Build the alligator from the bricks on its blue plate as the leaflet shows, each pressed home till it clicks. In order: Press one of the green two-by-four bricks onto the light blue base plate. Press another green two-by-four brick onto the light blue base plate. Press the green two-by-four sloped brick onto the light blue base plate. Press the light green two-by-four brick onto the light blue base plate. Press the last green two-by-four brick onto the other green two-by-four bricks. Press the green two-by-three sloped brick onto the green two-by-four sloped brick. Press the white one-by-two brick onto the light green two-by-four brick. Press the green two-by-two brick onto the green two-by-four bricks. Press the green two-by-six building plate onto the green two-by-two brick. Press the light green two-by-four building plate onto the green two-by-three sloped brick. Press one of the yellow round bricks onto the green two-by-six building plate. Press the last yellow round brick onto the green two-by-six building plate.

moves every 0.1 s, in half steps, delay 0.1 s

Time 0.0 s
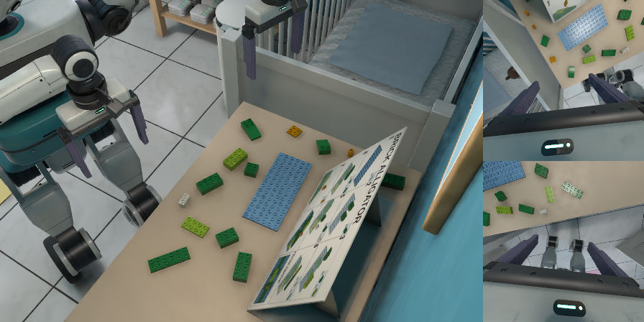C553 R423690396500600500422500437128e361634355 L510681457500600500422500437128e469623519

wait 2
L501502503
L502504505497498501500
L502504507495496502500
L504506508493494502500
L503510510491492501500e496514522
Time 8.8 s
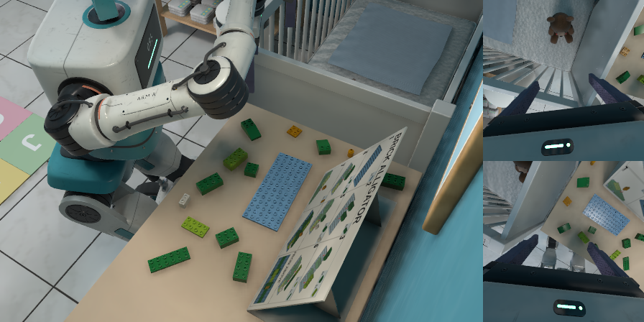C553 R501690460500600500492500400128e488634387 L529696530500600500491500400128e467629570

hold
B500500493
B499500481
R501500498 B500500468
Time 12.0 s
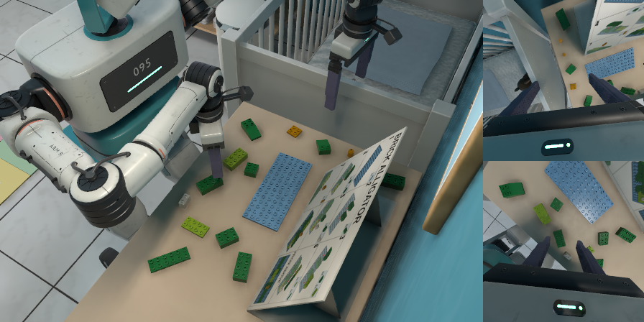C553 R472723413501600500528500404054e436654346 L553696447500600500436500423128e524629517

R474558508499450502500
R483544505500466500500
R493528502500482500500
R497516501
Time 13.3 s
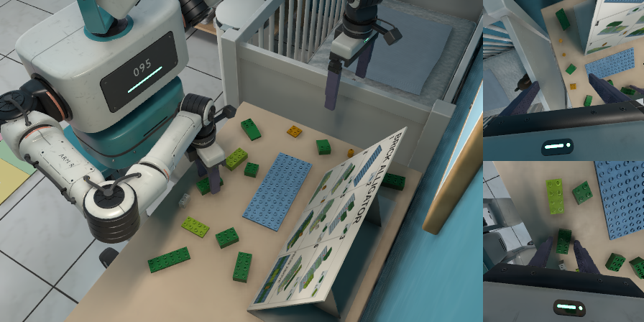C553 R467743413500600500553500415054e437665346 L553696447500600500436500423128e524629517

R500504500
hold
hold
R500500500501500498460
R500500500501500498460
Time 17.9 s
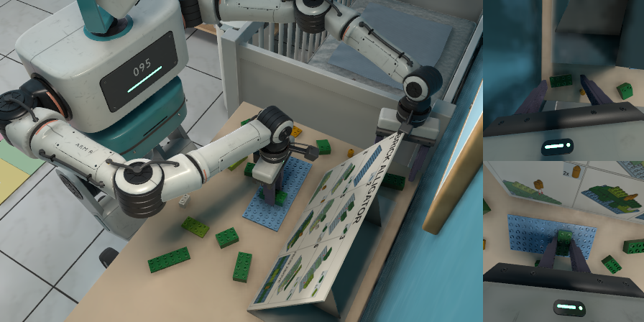C553 R508742402501600500454500411031e447665359 L582734413495599486405500533086e534658475

hold
R500514500 L501518498
R500522500 L501534496
R500530500 L503540497
R500536500 L503536497
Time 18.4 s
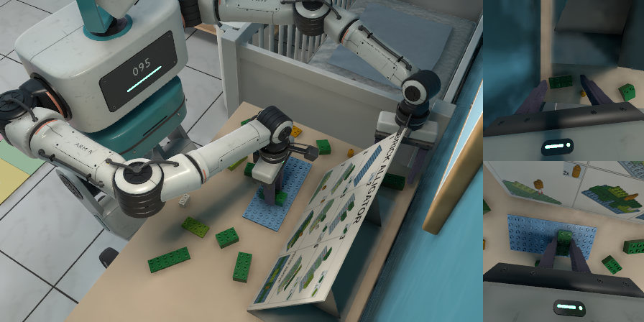C553 R508742402501600500454500411031e447666359 L582738412495599486405500533086e533660474

R500532500 L503524499
L502514501
L503508499
L503504499
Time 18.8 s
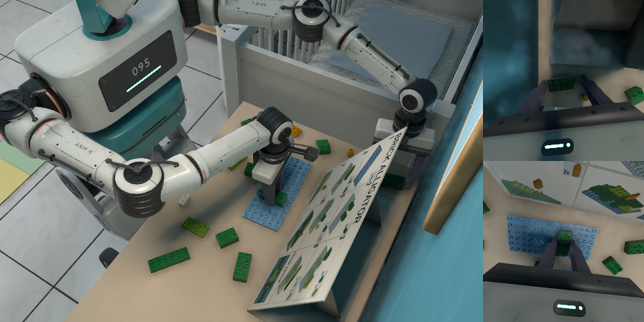C553 R508742402501600500454500411031e447666359 L582743412495599486405500533086e533663473

hold
hold
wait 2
L504504499
L504506499
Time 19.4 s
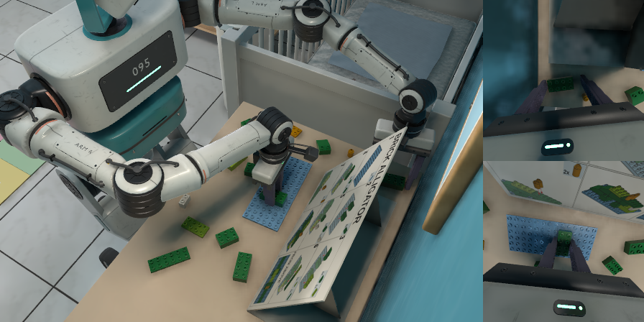C553 R508742402501600500454500411031e447666359 L582743412495599486405500533086e533663473

L503506499500500500500
hold
hold
R500516500
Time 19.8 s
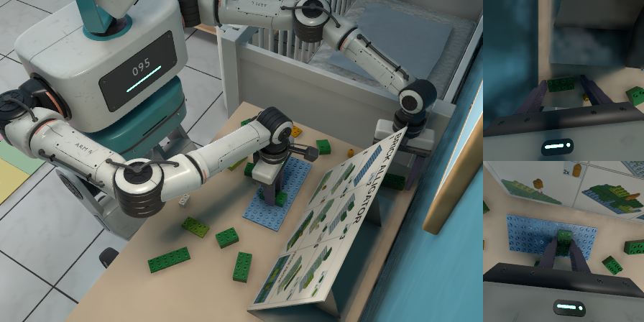C553 R508742402501600500454500411031e447666359 L582743412495599486405500533086e533663474

R500504500500500500524 L503502499500500500460
R500500500 L503500499500500500460
L500500500500500500460
hold
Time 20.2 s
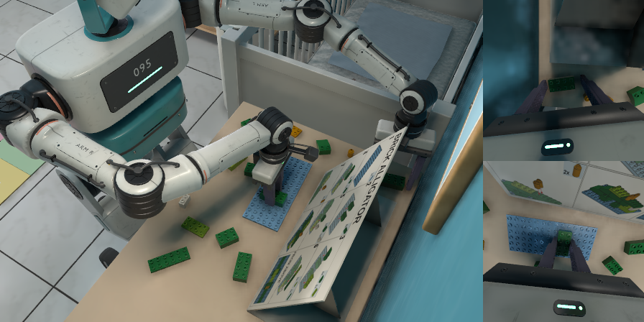C553 R508742402501600500454500411047e447666359 L583744412495599486405500533086e533663474

L500502500
hold
L500500500
hold
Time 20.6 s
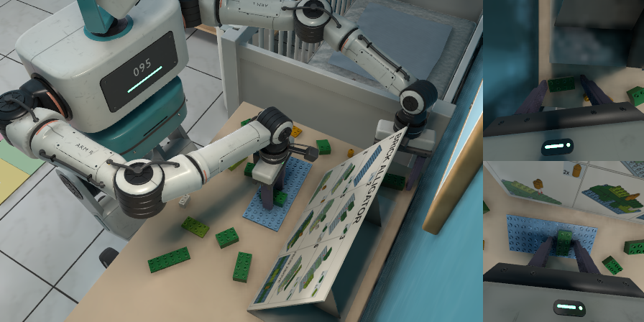C553 R508742402501600500454500411055e447666359 L583744412495599486405500533067e533663474

L500500500500500500460
L500500500500500500490
L500500500500500500490
L500500500500500500490
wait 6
L498500499
hold
hold
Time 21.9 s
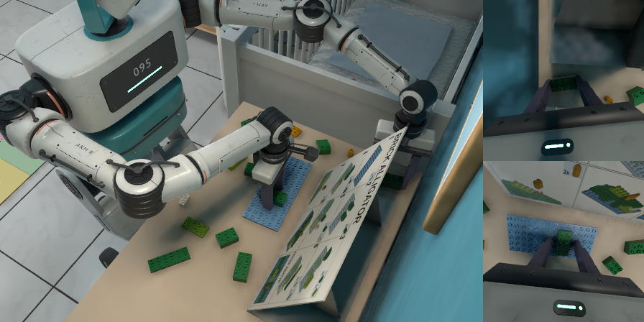C553 R508742402501600500454500411055e447666359 L582744412495599486405500533063e533663474

L499500502
hold
R500498500 L500498500
R500486500e502498501 L501484498e499484497
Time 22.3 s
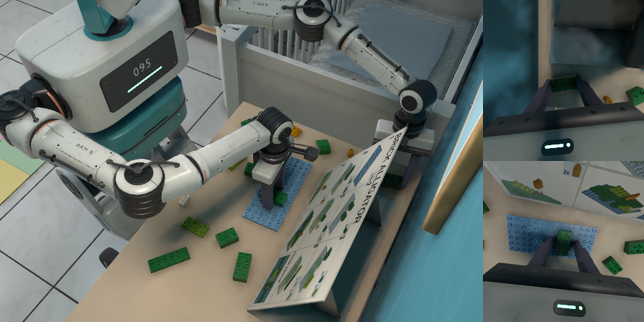C553 R508742402501600500454500411055e447666359 L582743412495599486405500533063e533663474

R499470497e498480495 L496468501
R489458483e490472481 L476456513
R478450467 L454456528500502500500
R464456447 L430468541500504500500
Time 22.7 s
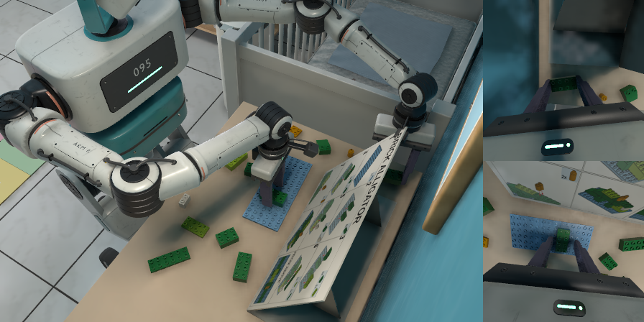C553 R507735399501600500454500411055e444661354 L579736414496599486406501533063e535654483

R454468433 L410484550501506503500
R446476421 L399490555501506503500
R440478413 L392492559501506503500e486480593
R439478410 L384494556501508503500e482482581
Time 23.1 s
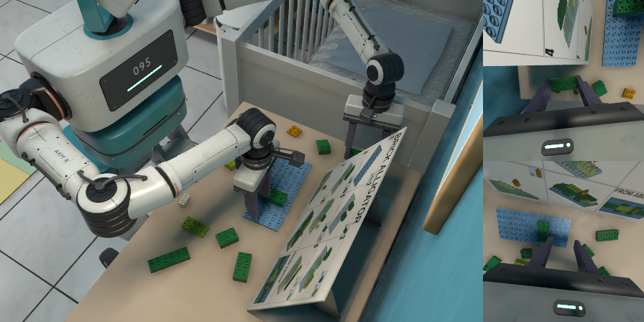C553 R498728386501600500454500411055e435658344 L562732424496599486407501536063e535650501

R438478407 L379496548501508503500e481490570
R438478407 L379496516501506503500
R438480407 L383494477501506503500
R443482416 L401496445501508503500
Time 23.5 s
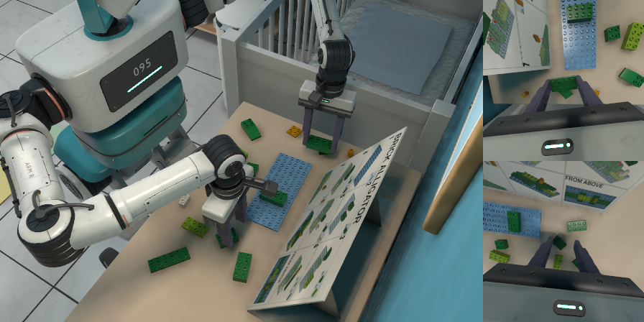C553 R482723363502600500454501411055e411656329 L533731432495599486409501541063e531646513

R451484429e437490480 L425500426501508503500e513482416
R464488447 L445508429e509484416
R474492461499500502500 L464518447499504502500
R485496478 L481520470
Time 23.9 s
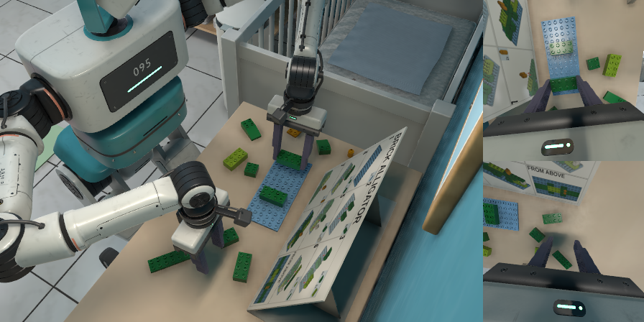C553 R472720350502600500454501411055e401655325 L518731419494599487410500545063e533643499

L495516490
L501508498
hold
hold
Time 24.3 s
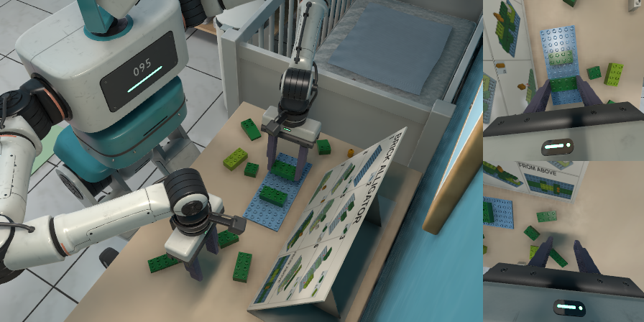C553 R471719347501600500454500411055e398655325 L516735415493599487411500546063e534644495

R500500500
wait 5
L497504501
L497510501
L499526502
